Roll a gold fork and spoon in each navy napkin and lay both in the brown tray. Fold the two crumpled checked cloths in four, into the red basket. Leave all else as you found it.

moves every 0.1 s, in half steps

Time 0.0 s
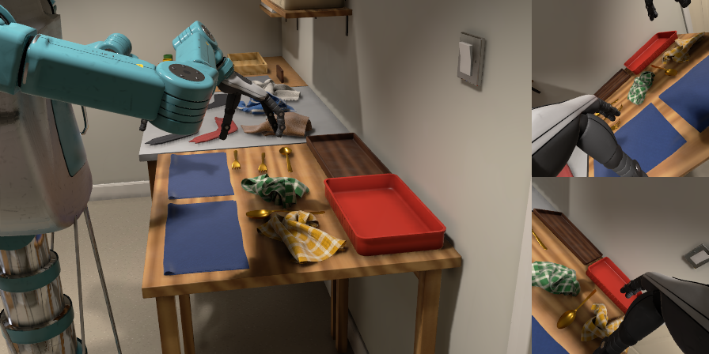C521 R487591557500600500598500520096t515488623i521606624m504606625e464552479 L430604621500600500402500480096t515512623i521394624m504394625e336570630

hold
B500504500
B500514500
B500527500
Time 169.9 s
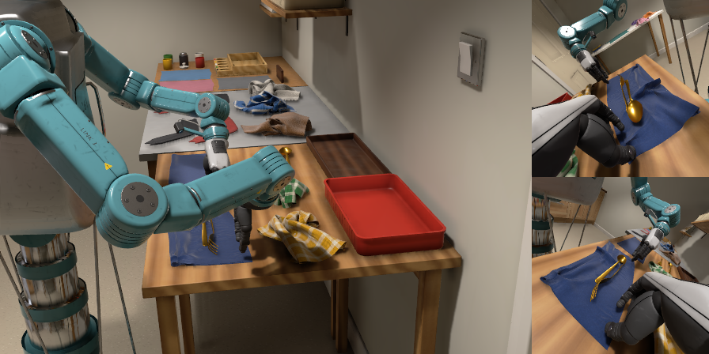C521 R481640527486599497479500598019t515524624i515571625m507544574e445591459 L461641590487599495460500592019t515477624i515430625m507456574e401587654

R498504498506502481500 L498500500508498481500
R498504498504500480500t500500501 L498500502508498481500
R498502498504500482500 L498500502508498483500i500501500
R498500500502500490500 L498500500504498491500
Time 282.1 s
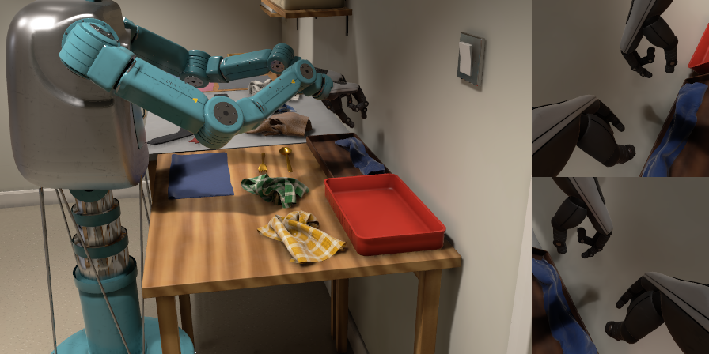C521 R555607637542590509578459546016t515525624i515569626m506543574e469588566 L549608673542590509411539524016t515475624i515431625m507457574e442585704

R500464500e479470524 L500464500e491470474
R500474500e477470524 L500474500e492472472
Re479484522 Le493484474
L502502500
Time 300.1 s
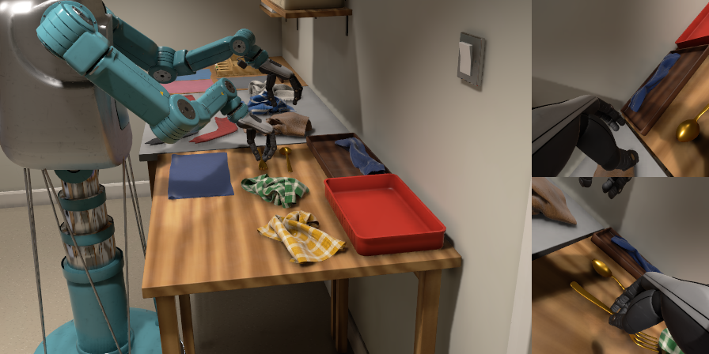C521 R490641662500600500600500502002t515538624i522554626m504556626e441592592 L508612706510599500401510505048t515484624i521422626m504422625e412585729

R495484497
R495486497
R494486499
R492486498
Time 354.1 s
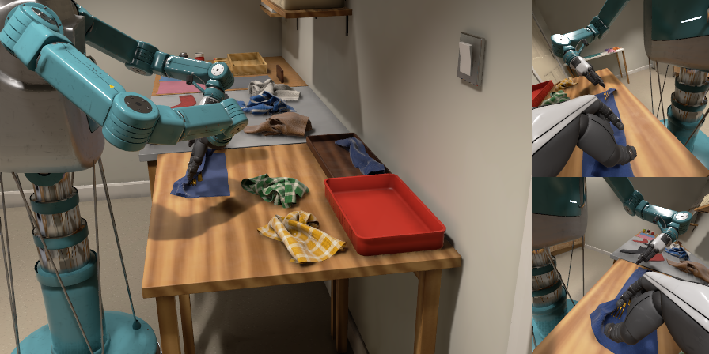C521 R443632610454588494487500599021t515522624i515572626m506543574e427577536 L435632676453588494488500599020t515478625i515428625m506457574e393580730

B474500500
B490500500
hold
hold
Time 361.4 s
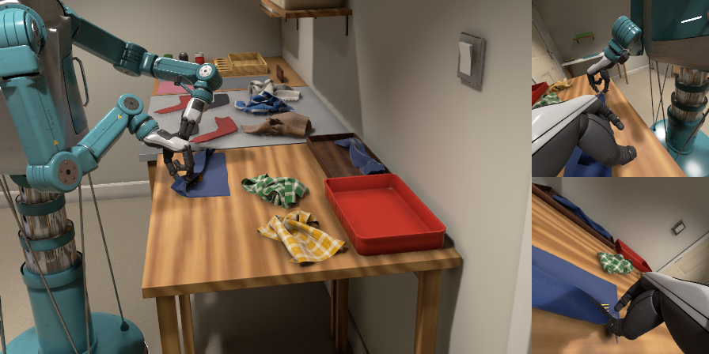C521 R439638615517598493592482464007t515530624i516561626m506543574e376613563 L428632675453588494488500599020t515478625i515428625m506457574e387580728

Rt500504500i501494500
Rt500505500i501494500
Rt500505500i501494500
Rt500505500i501494499
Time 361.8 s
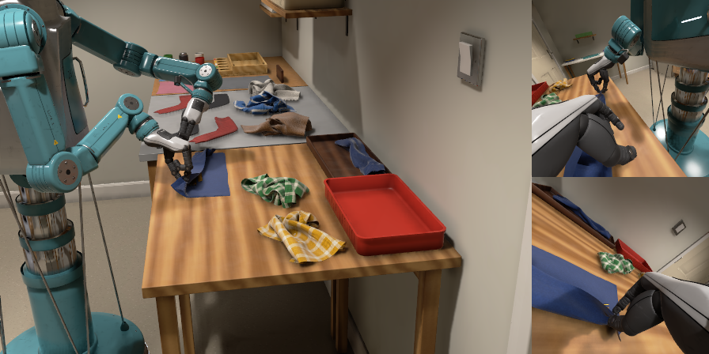C521 R439637615517598493592482464000t516536625i517554626m506543574e376613563 L428632675453588494488500599020t515478625i515428625m506457574e387580728

Rt500505500i501493499
Rt500505500i501494498
Rt499506500
Rt500504499i500498499
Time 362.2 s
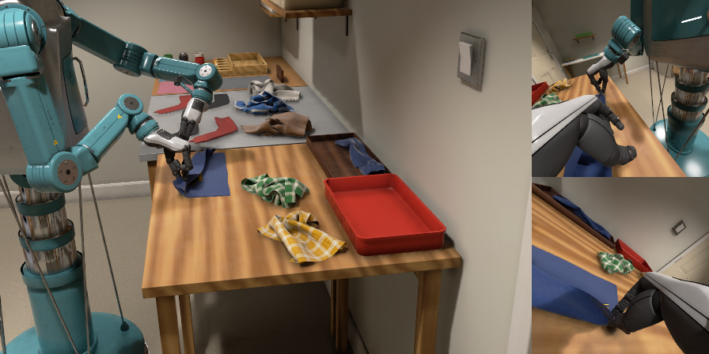C521 R439638615517598493592482464000t515536626i517550625m506543574e376613563 L428632675453588494488500599020t515478625i515428625m506457574e387580728

Rt501514496i502490496m500500499
Rt502522493i503483493m500500497
Rt503527490i504478490
Rt502527490m500500497
Rm500500497
R502498500502498502500m500500497
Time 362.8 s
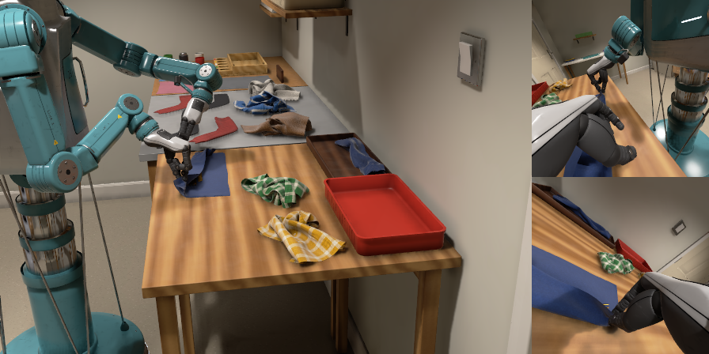C521 R439638615516598494592482465000t514537626i517550625m506544570e376613563 L428632675453588494488500599020t515478625i515428625m506457574e387580728

R508498500502494511500m500500497
R516498499502490519500m500500497
R518498500501486523500m500500497e533492499
R518498500501486525500m500500497
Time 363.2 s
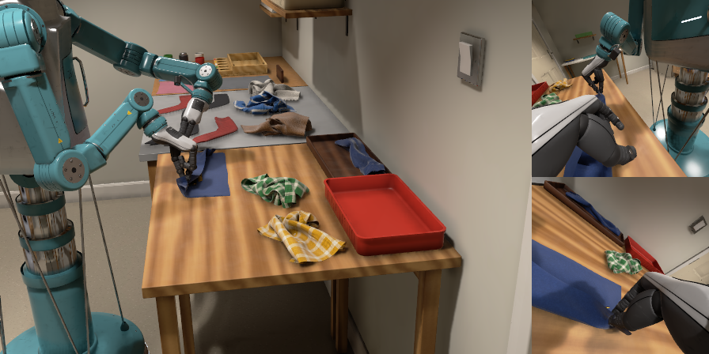C521 R442637615503600496596496472000t514537626i517550625m506544566e381612563 L428632675453588494488500599020t515478625i515428625m506457574e387580728

R519498498501486525500m500500497
R518496500503486525500
R518496500503486525500m500501498
R519498498501486525500
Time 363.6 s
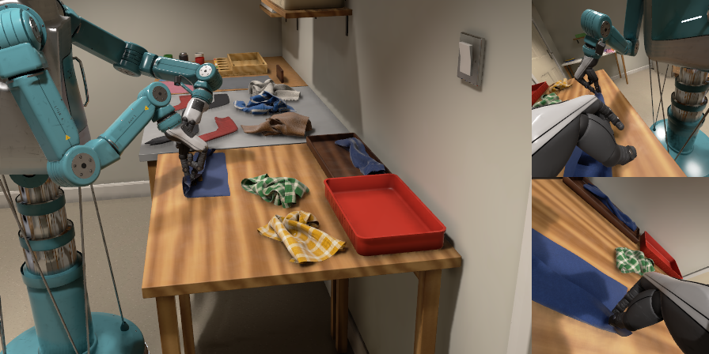C521 R445636614485599496597514482000t514537626i517550625m506544564e387610564 L428632675453588494488500599020t515478625i515428625m506457574e387580728

R518500500501486523500
R518504500501488523500e540484502
R518506500501488525500e550480494
R520506500501488525500e553476491
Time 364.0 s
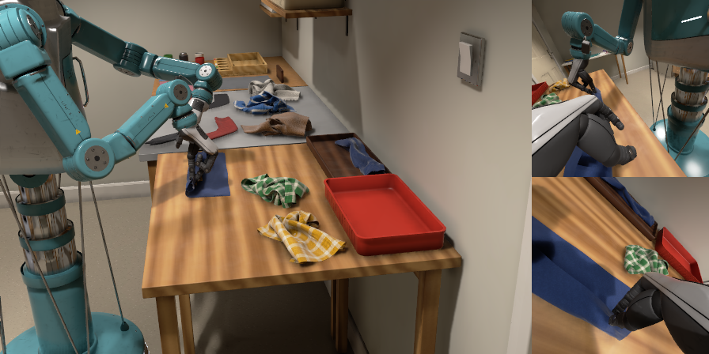C521 R449637614468595495594532492000t514537626i517550625m506545563e396607565 L428632675453588494488500599020t515478625i515428625m506457574e387580728

R518506500501488525500e551474492
R518506502501488525500e548472496
R518506500501488525500e546472497
R518506500503488525500e540474504
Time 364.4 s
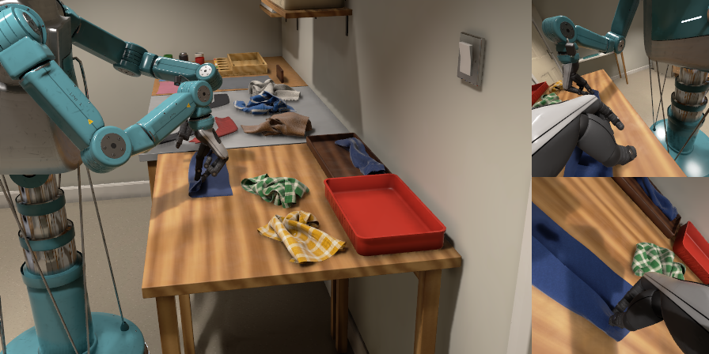C521 R452638614451587491587549501000t514538626i517550625m506545563e407601564 L428632675453588494488500599020t515478625i515428625m506457574e387580728

R518508502503488525500e537472508
R518508502501488523500e539468508
R518506502501488523500e541466509
R516506499501488523500e539466510
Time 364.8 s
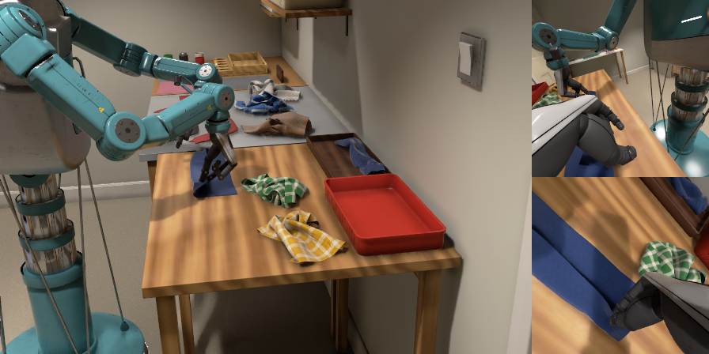C521 R455640614437577487576564509000t513538626i517550625m506545563e415594566 L428632675453588494488500599020t515478625i515428625m506457574e387580728

R510504500501494515500e523478509
hold
R500500500500500500500
R500500500
hold
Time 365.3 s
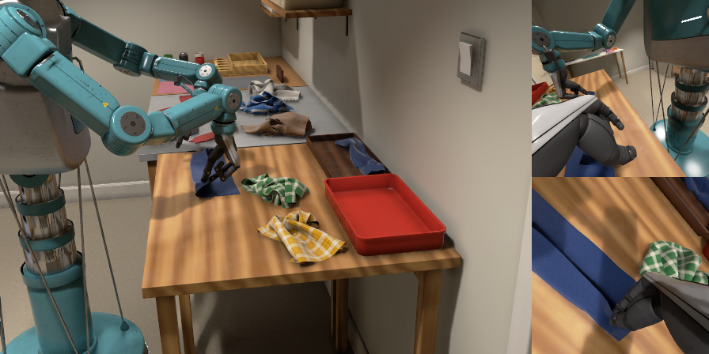C521 R456640614434574486573567510000t513538626i517550625m506545563e419591567 L428632675453588494488500599020t515478625i515428625m506457574e387580728

hold
hold
R500492500501498494500
R500484500504496489500
R500482498505496487500
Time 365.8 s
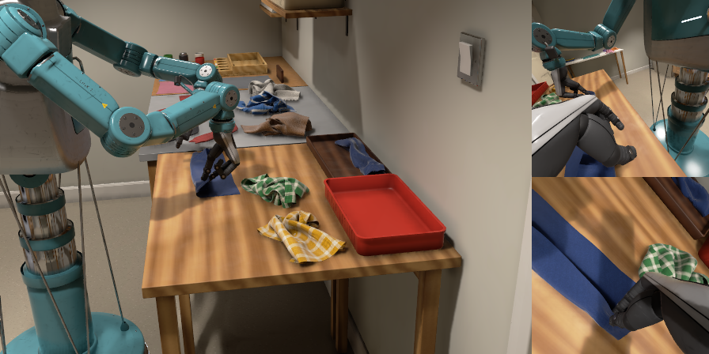C521 R456638615437577487576564512000t513538626i517550625m506545563e418592565 L428632675453588494488500599020t515478625i515428625m506457574e387580728

R500482498505498487500
R500482500505498487500
R500482500504496489500
R502490500503496496500
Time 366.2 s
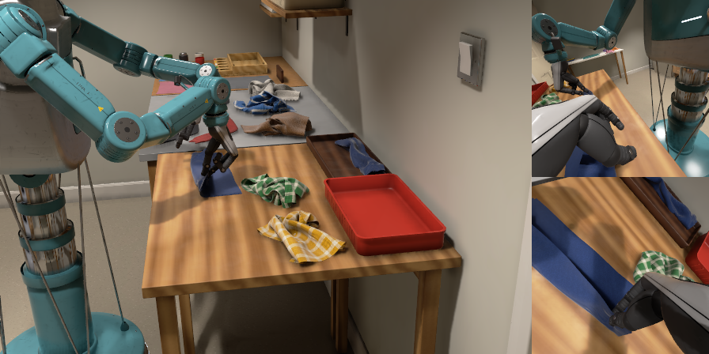C521 R456635614446583488582556516000t513538626i517550625m506545563e416593561 L428632675453588494488500599020t515478625i515428625m506457574e387580728

R506498501501498506500
R512504502499500514500
R512508502496500520500
R510512502497500516500
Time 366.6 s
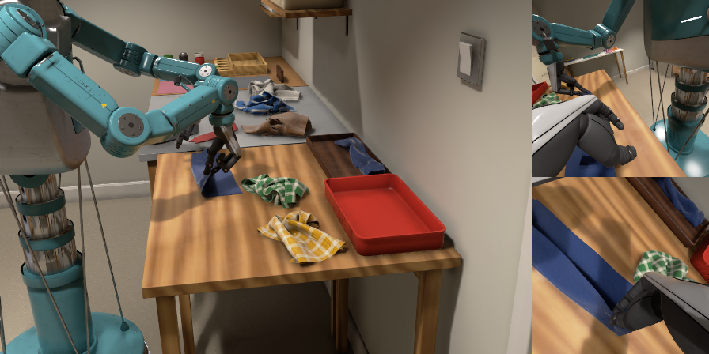C521 R458635615439578487576563516000t513538626i517550625m506545563e419590565 L428632675453588494488500599020t515478625i515428625m506457574e387580728

R508516502498500512500
R506520501498500510500
R506518501498500508500e514486511
R508518502498500508500e516482510
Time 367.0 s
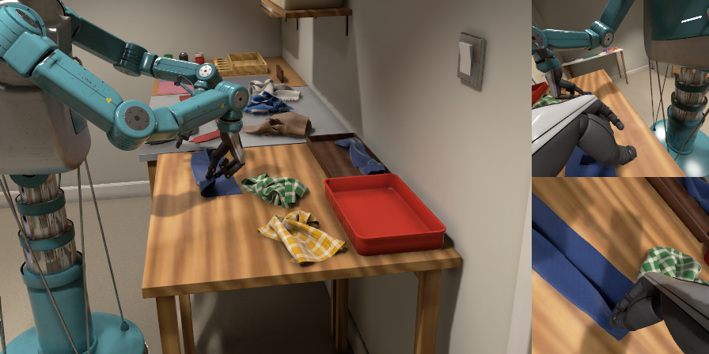C521 R459638615432572486571569515000t513538625i517550625m506545563e421588569 L428632675453588494488500599020t515478625i515428625m506457574e387580728

R508518500498500508500e516482513
R506518501498500508500
R505516503498500508500
hold
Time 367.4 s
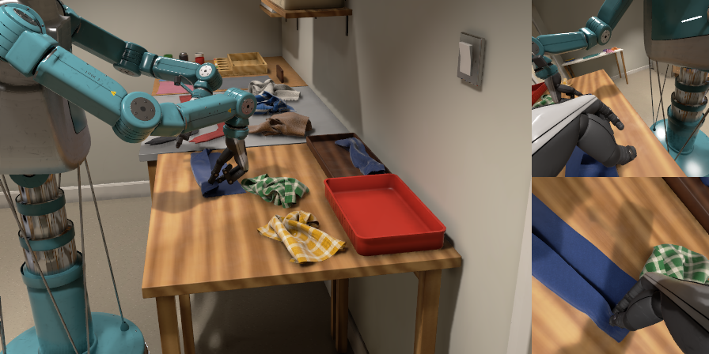C521 R460642615428568485566574514000t513538625i517550625m506545563e424585573 L428632675453588494488500599020t515478625i515428625m506457574e387580728

R502504500
hold
hold
R500500500
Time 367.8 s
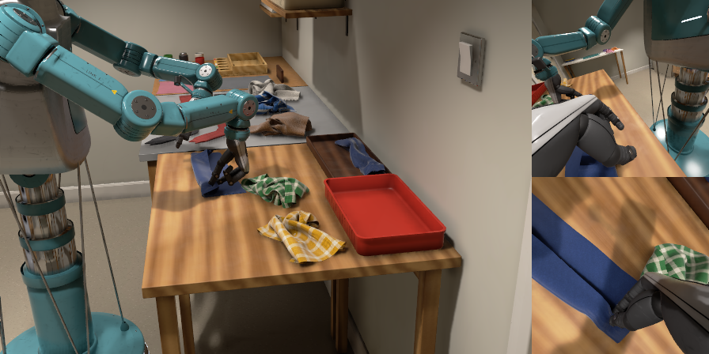C521 R461642615428567485566574514000t513538625i517550625m506545563e424584573 L428632675453588494488500599020t515478625i515428625m506457574e387580728

hold
Ri504478490
R500498500t503516494i502487494m500500502
Rt502501498i499507501m500499507
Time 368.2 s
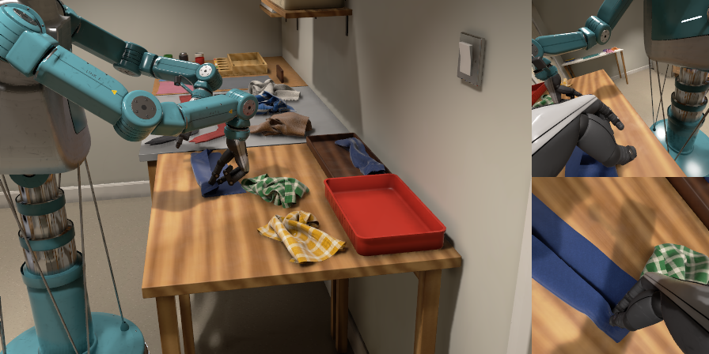C521 R461642615428567485566574514000t513538625i517550625m506545563e424584573 L428632675453588494488500599020t515478625i515428625m506457574e387580728

R500496500t502490499i499516500m500499509
Rt502487499i498518500m500500506
R500496500t501486500m500500505
R500496500t500494500i499506500m500500502
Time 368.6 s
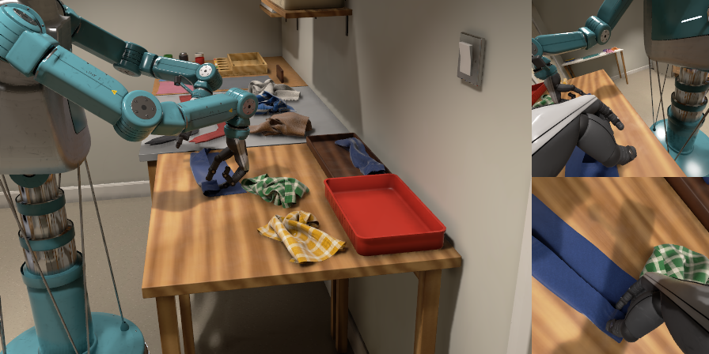C521 R461641615428567485566574514014t515526624i515567625m506544573e424584573 L428632675453588494488500599020t515478625i515428625m506457574e387580728

R500496500m500500502
hold
Re507496497
hold
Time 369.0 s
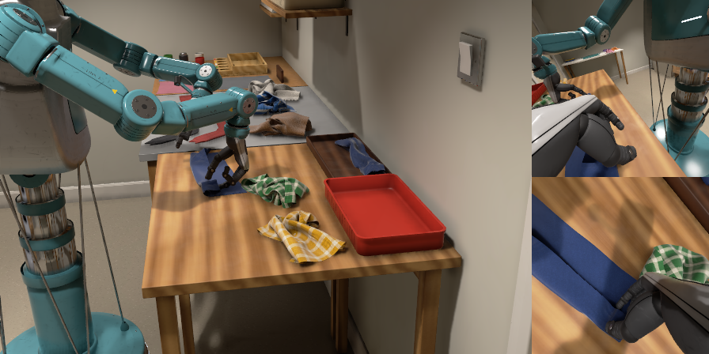C521 R461641615428567484566574514015t515526624i515568625m507544574e425584572 L428632675453588494488500599020t515478625i515428625m506457574e387580728

hold
Ri500499500
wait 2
R510494502505496495500
R520486504511492488500
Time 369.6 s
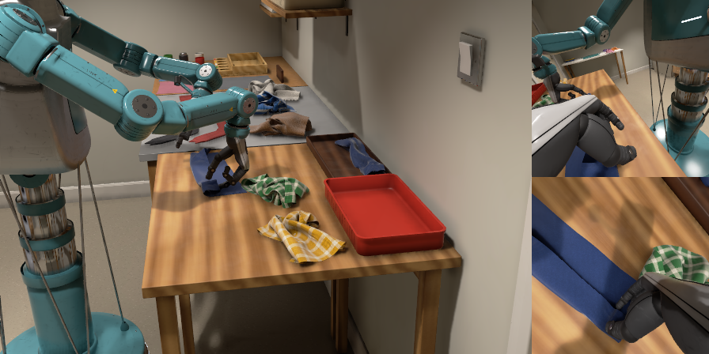C521 R461641616429569485567573516015t515526624i515567625m507544574e425584572 L428632675453588494488500599020t515478625i515428625m506457574e387580728

R518480504511492486500
R507480504511490486500
R505478503513490486500
R505478503513488488500
